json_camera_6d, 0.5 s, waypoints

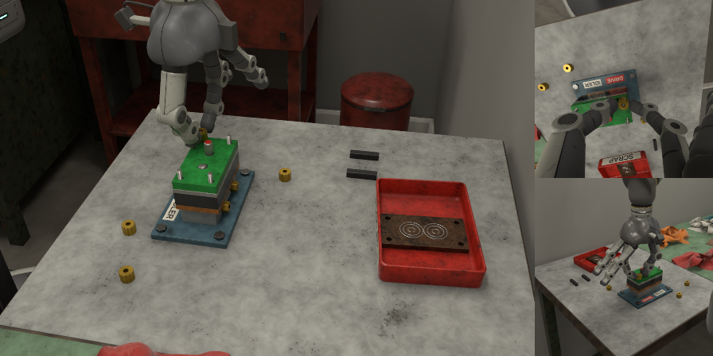R -91 -73 774, 3 80 60, 45 -55 71, 16, tips 0 -21 176, 30 124 158, 0 18 178, -30 125 157. Base. Camera 512, -3 -80 -60
{"arm": {"position": [-0.091, -0.073, 0.774], "rotation": [-0.893, -0.249, 0.374, 0.449, -0.549, 0.706], "gripper": 0.016, "thumb": [0.000, -0.021, 0.176], "index": [0.030, 0.124, 0.158], "middle": [0.000, 0.018, 0.178], "ring": [-0.030, 0.125, 0.157]}, "base": [0.000, 0.000, 0.000]}

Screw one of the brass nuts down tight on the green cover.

{"arm": {"position": [-0.091, -0.072, 0.774], "rotation": [-0.302, -0.565, 0.767, 0.953, -0.202, 0.227], "gripper": 0.000, "thumb": [0.000, -0.009, 0.171], "index": [0.030, 0.110, 0.169], "middle": [0.000, 0.001, 0.171], "ring": [-0.030, 0.111, 0.168]}, "base": [0.001, 0.000, 0.001]}
